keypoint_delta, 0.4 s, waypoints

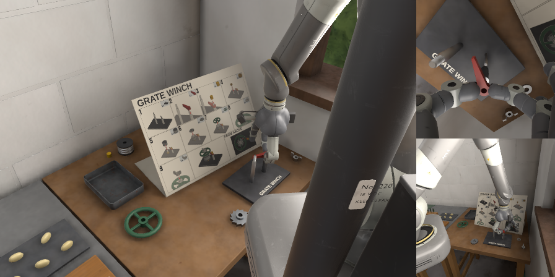R 196 645 785, 1 100 -1, -3 1 100, 10, tips 0 -20 157, 30 94 177, 0 14 160, -30 95 177. Base. Camera 726, 1 60 80, 100 -2 0

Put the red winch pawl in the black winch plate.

R500518500500501510500501490t500514493i500501500m500479487r500501500 B500500500
